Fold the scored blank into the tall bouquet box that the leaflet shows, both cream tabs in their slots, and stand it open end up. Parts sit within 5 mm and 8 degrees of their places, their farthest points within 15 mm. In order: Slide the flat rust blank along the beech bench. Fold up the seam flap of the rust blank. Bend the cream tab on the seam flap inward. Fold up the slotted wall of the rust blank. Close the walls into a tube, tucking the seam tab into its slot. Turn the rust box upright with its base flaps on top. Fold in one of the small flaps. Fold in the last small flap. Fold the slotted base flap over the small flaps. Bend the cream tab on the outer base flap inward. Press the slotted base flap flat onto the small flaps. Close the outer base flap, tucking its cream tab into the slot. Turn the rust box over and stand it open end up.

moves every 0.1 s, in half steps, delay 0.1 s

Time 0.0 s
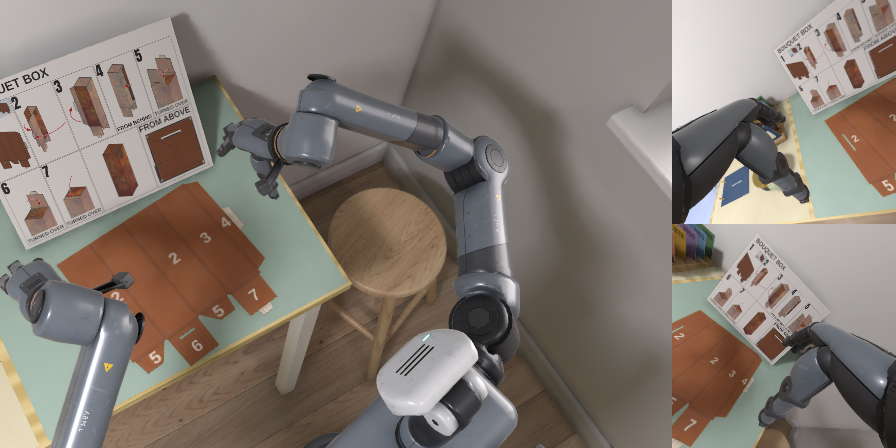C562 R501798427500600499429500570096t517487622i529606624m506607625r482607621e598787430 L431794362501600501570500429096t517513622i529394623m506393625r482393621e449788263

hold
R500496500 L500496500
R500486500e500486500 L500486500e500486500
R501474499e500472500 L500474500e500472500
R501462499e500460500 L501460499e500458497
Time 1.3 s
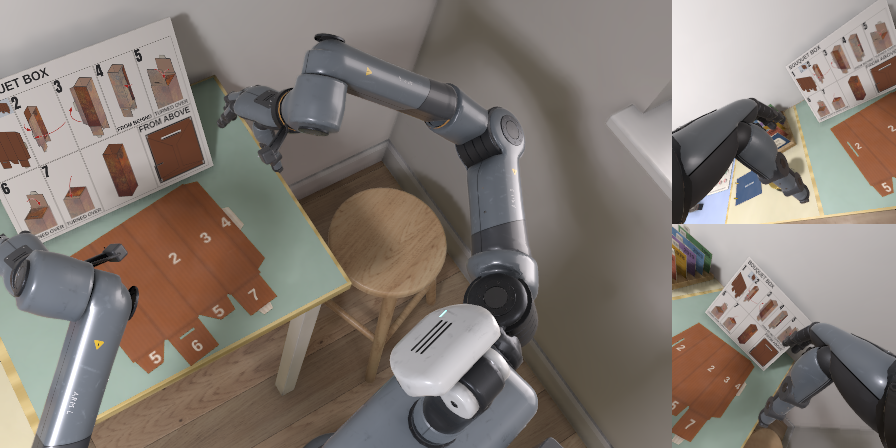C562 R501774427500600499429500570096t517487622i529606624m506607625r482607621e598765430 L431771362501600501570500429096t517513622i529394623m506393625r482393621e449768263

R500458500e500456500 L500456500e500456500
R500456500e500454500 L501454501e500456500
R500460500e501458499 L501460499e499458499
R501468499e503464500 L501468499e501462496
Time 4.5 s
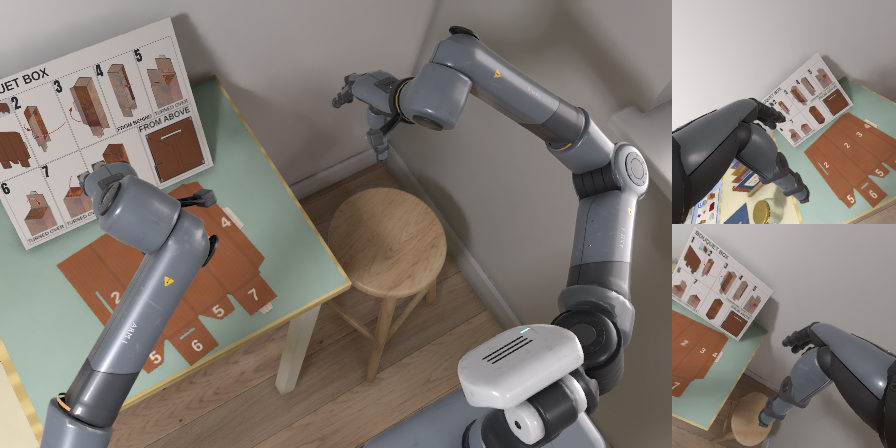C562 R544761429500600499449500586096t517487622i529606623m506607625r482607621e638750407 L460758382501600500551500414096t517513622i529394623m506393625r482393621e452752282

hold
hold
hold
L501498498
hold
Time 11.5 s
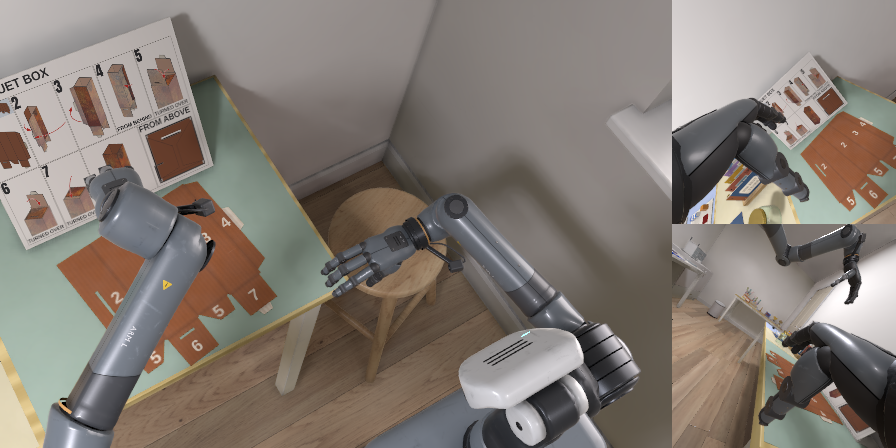C562 R554850399446579470431438462096t517490623i529603624m506604625r482604621e651818359 L461766385501600500543500410096t517511623i529396624m506395625r482395621e453756281

R500536500t500512500i499489500m500488500r501488500 L501598526500528500500t500494501i500503500m500501500
R501520498t500512500i499488500m500488500r501488500 L504596525502528501500t500489502i500505501m500501500
R501508498t500511500i499488500m500488500r501488500 L504596525503530499500t500499500i500500501m500502500r500501500
Rt500511500i499489500m500488500r501489500 L501598526501532498500i500499500
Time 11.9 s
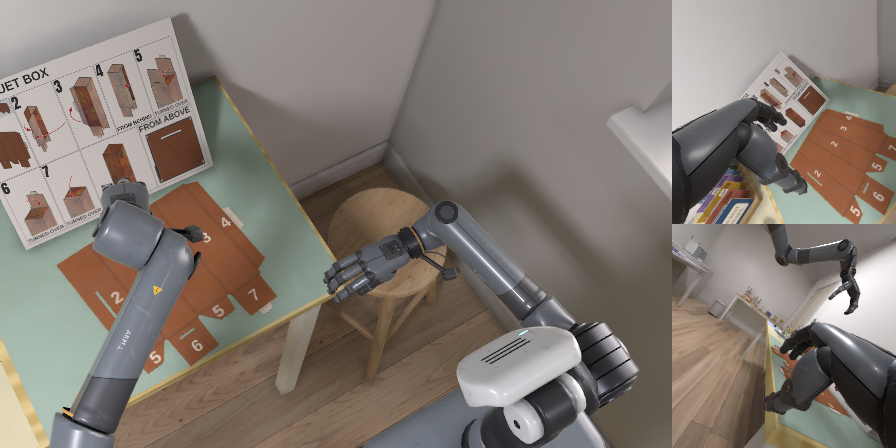C562 R554859399446579470431438462067t517505624i527587625m506588625r484587621e649819359 L461788391500600500523500403087t517503624i528401625m506399625r483400621e453765281

Rt500509500i500495500m500495500r500495500 L501598526500532500500m500501500
Rt500503500i500496500m500496500r500496500 L502598524502532501500
R502500501t500502500m500498500 L501596522502532501500
Rm500499500 L502594520502534501500
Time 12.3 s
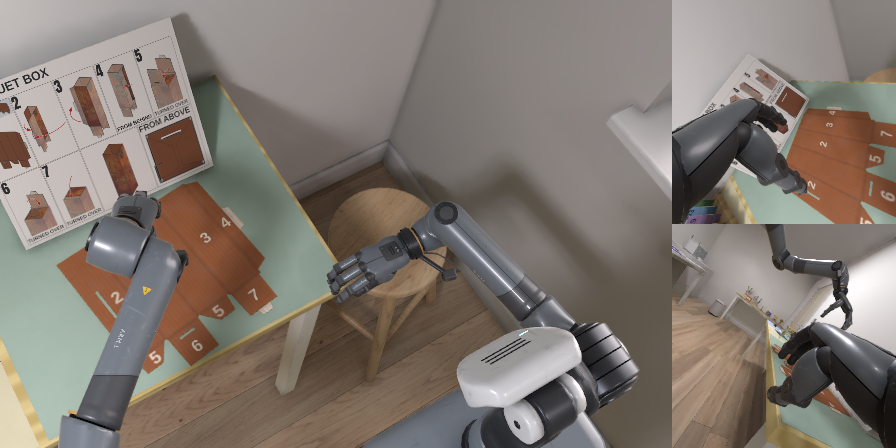C562 R554859399446579470431438462046t517515624i526577625m506578625r485578621e649819359 L461810397501600501499501400088t517505624i528401625m506401625r483401621e455774283

Rt500509499i500495499m500497499 L502592520500536500500
Rt500501500i500499500m500499500 L501588517500534500500
Rt499500500i500501500 L500582516502534501500
L501580514502536501500
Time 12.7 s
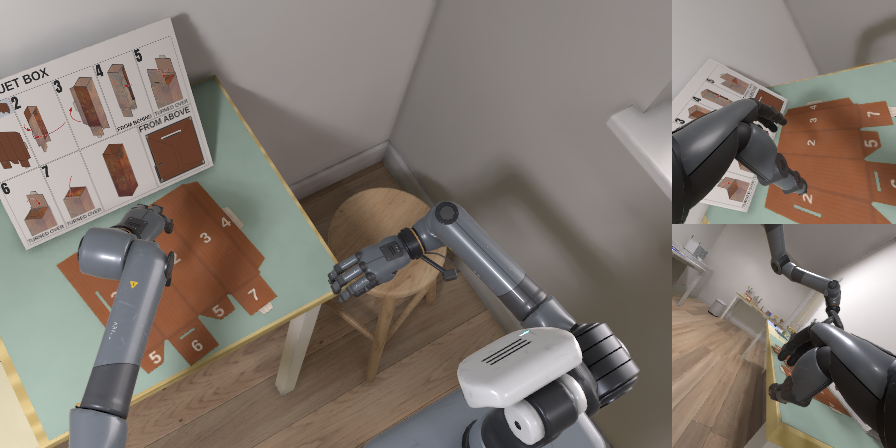C562 R554859399446579470431439462038t517520623i526573624m506575624r485576621e649819359 L461830402501600501473501404088t517505624i528401625m506401625r483401621e458782289

Rt500499500 L501576510500536500500
L499572509500534500500
L499566509502534501500
L500562507502534501500
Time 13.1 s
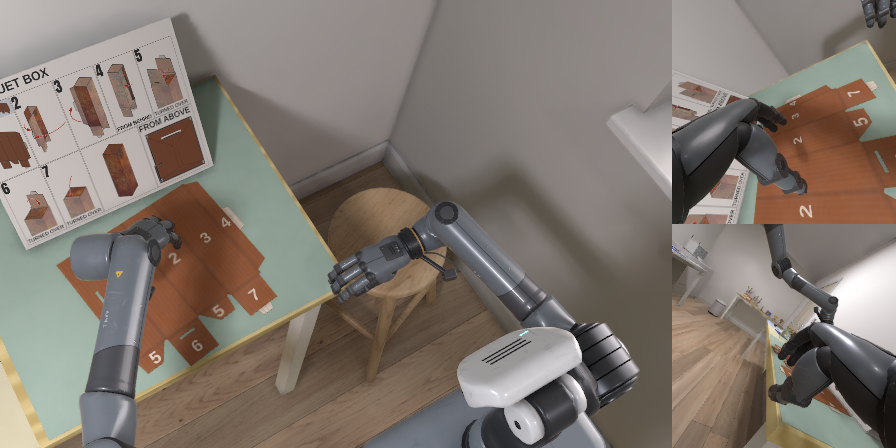C562 R554859399446579470431439462042t517518624i526576625m506576625r485576621e649819359 L461848404501600501448501415088t517505624i528401625m506401625r483401621e463787299

L501554503500532500500
L500544500500528500500
L500528500502518501500
L500516500501510503500
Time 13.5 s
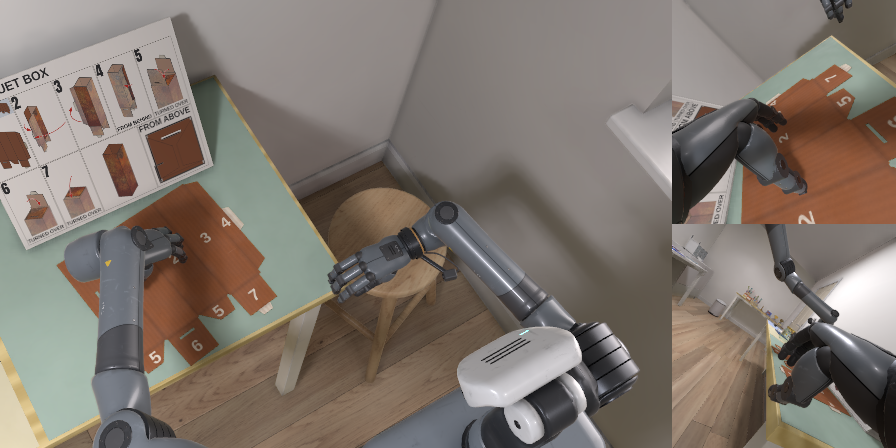C562 R554859399446579470431439462042t517518624i526576625m506576625r485576621e649819359 L461860405502600501429502429088t517505624i528401625m506401625r483401621e469790309

R498500499502498501500 L498506499499506502500
L498502499500502500500
R500500500500500500500
hold
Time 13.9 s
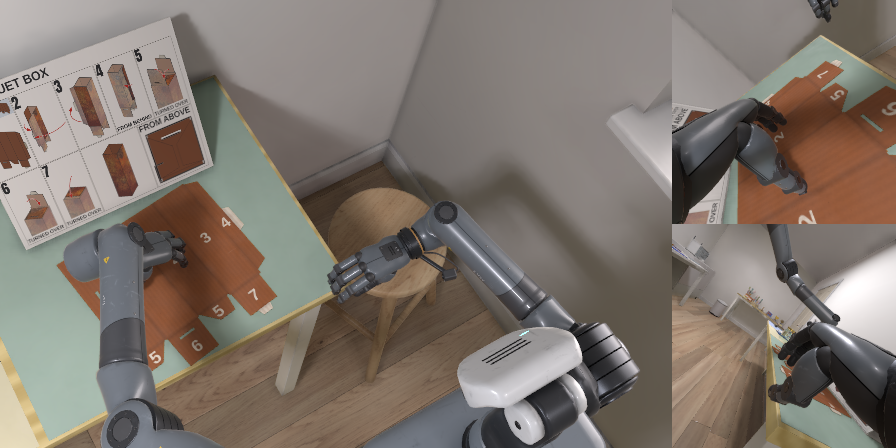C562 R554859399446579470431438461042t517518624i526576625m506576625r485576621e649819359 L461862405501600501426502433088t517505624i528401625m506401625r483401621e470790312

L502500501
hold
L500502500
L500506500
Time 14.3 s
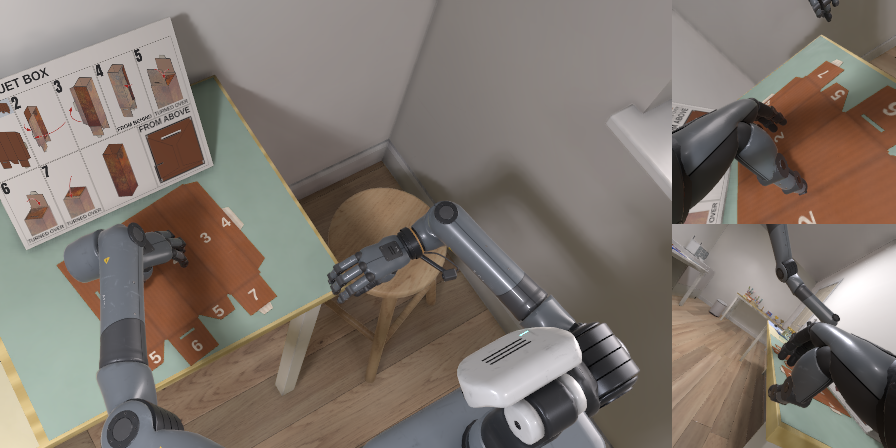C562 R554859399446579470431438461042t517518624i526576625m506576625r485576621e649819359 L461862406501600502426502433088t517505624i528401625m506401625r483401621e470790312

L502510501
L502510501
L500510500
L500510500
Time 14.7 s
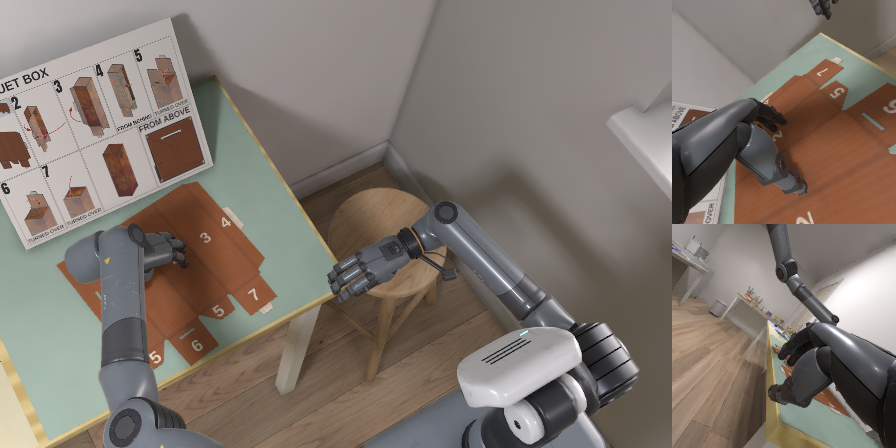C562 R554859399446579470431439461042t517518624i526576625m506576625r485576621e649819359 L462864406501600502426502433088t517505624i528401625m506401625r483401621e471791312

L502510501
L500510500
L500508500
L502504501
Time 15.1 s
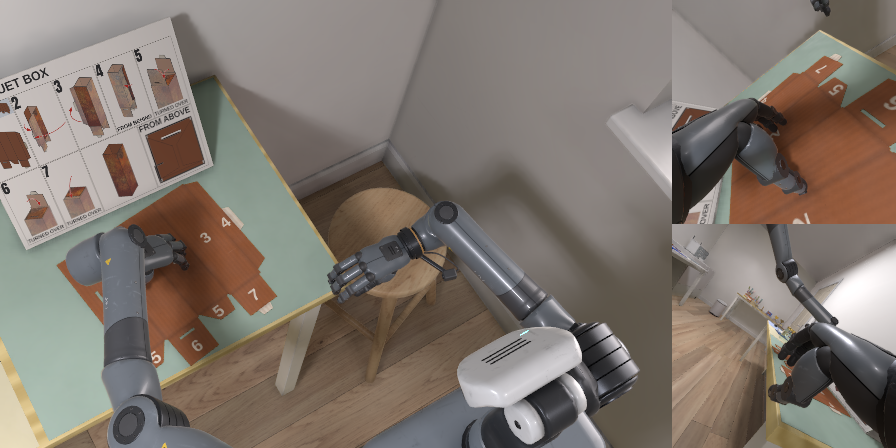C562 R554859399446579470431439461042t517518624i526576625m506576625r485576621e649819359 L462867406501600502426502433088t517505624i528401625m506401625r483401621e472792313

L500504500
L500506500
L500506500
L500504500
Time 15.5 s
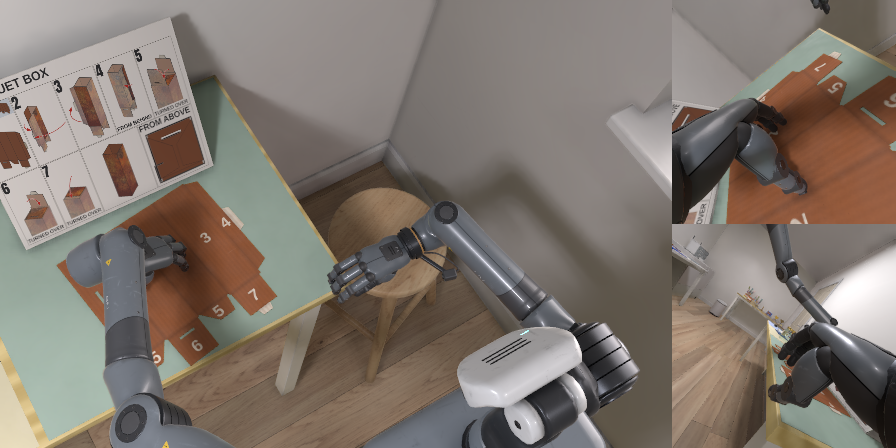C562 R554859399446579470431439461042t517518624i526576625m506576625r485576621e649819359 L462868406501600502426502433088t517505624i528401625m506401624r483401621e473792314

L500500500
hold
hold
hold
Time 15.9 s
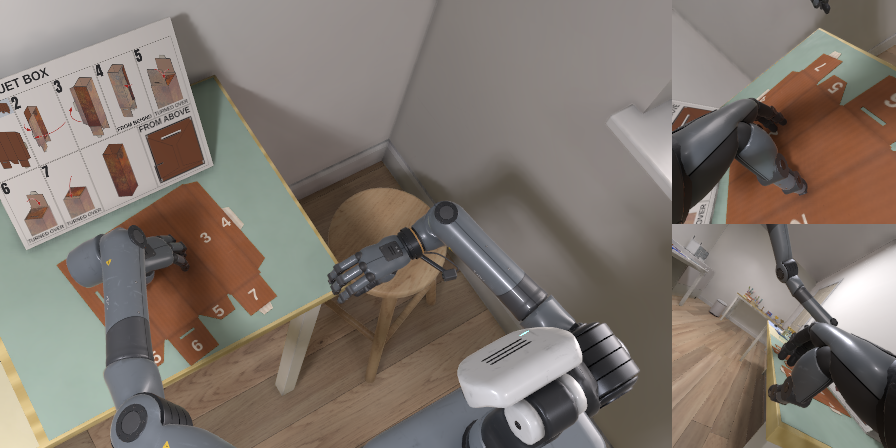C562 R554859399446579470431439461042t517518624i526576625m506576625r485576621e649819359 L462868406501600502426502433089t517506623i528401625m506401624r483401621e473792314

hold
hold
L499502497
L499504497
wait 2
L517504494500502500500m500501500
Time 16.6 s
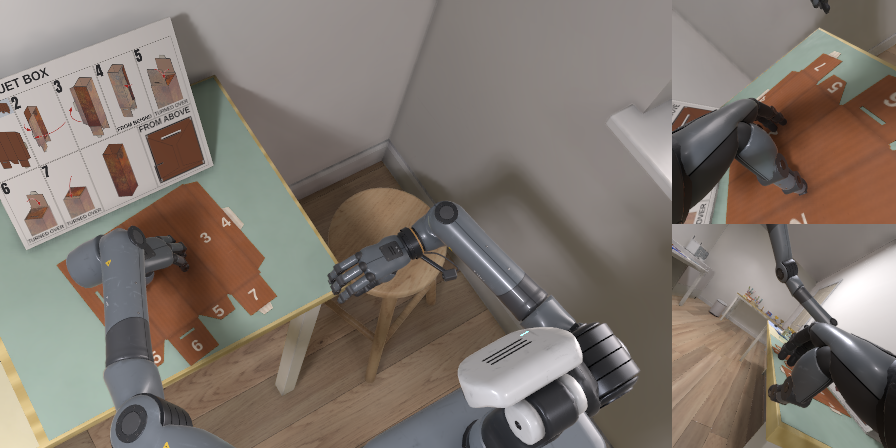C562 R554859399446579470431438461042t517518624i526576625m506576625r485576621e649819359 L462868406501600502426502433089t517506624i528401625m506400624r483401621e473792314

L532504489497506501500
L539504486497508501500m500501501
L540504487500508500500
L541504485500506500500
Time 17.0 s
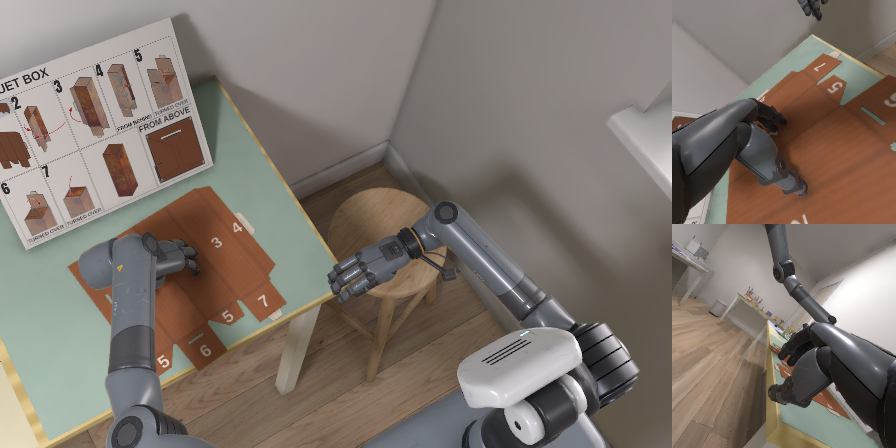C562 R554859399446579470431438461042t517518624i526576625m506576625r485576621e649819359 L468868404501600502423502436089t517506623i528401625m506401624r483401621e472794310

L540504487498506499500
L540504487497508501500
L540504487497508501500
L540506487498508499500
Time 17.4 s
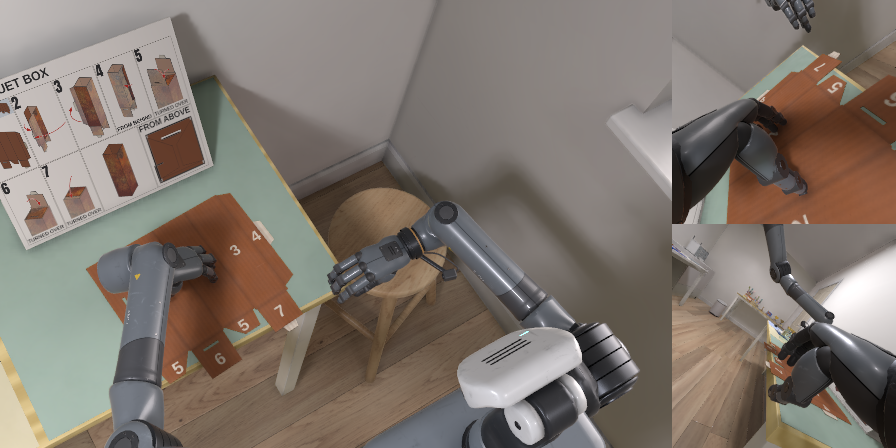C562 R554859399446579470431438461042t517518624i526576625m506576625r485576621e649819359 L477868401501600502420502440088t517506623i528401625m506401625r483401621e471796305

L540506487498508499500
L540504487499506502500m500499500
L540504487499506502500
L540504487497508501500
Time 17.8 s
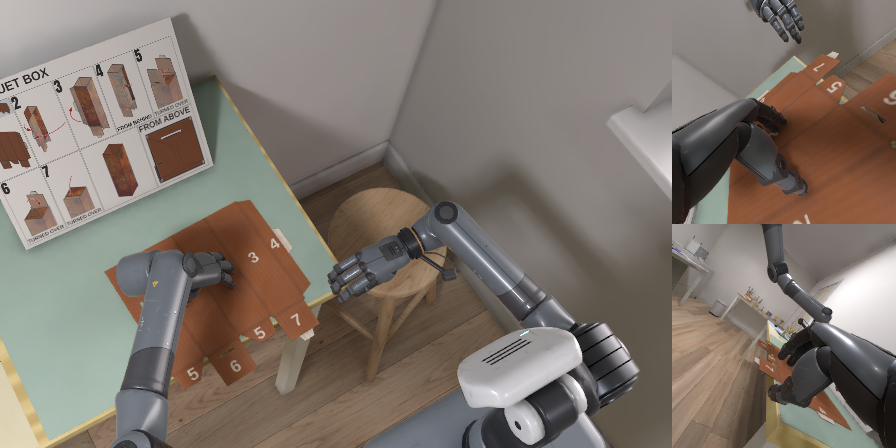C562 R554859399446579470431438461042t517518624i526576625m506576625r485576621e649819359 L485868399501600502417502444088t517506623i528401625m506401625r483401621e470797302

L540504487497508501500m500499500
L541504485498508499500
L540504487498508499500m500499500
L535504488499506502500
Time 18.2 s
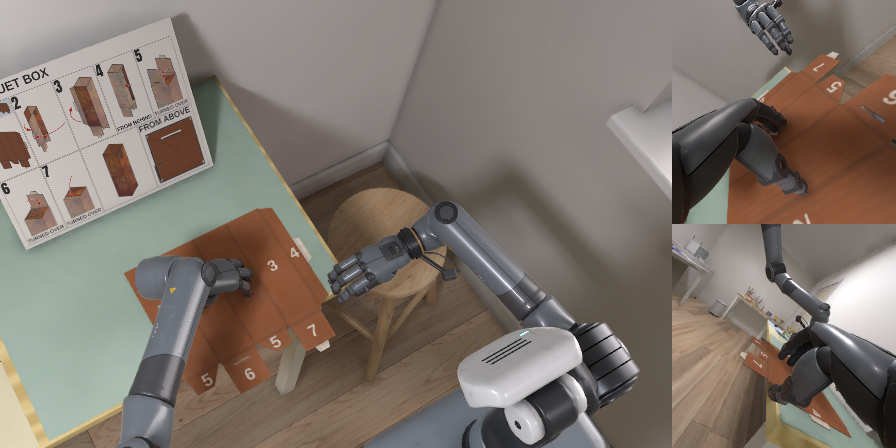C562 R554859399446579470431438461042t517518624i526576625m506576625r485576621e649819359 L494868396502600502414502448089t517506623i528401625m506401625r483401621e471799300

L532504489499506502500e498500496
L523504493e498498499
L514504496498502499500
L506504497m500499500
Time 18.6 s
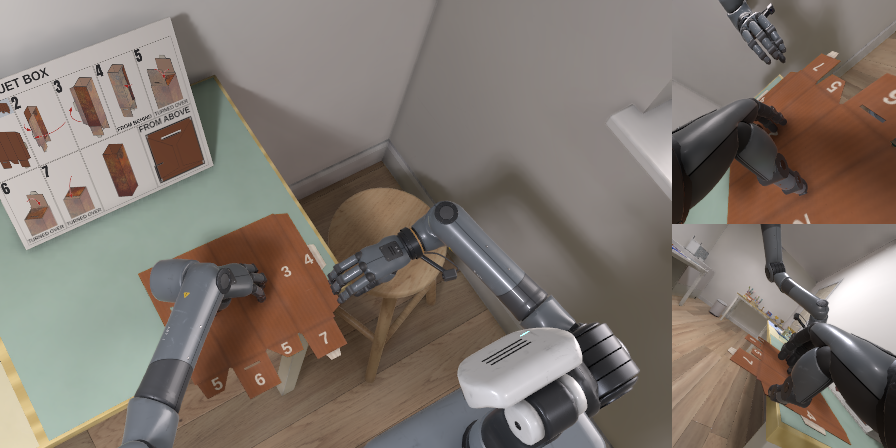C562 R554859399446579470431438461042t517518624i526576625m506576625r485576621e649819359 L499868394501600502413502451089t517506623i528401625m506401624r483401621e470799299

hold
hold
R495520501500498500500 Lm500499501
R491540504500496500500
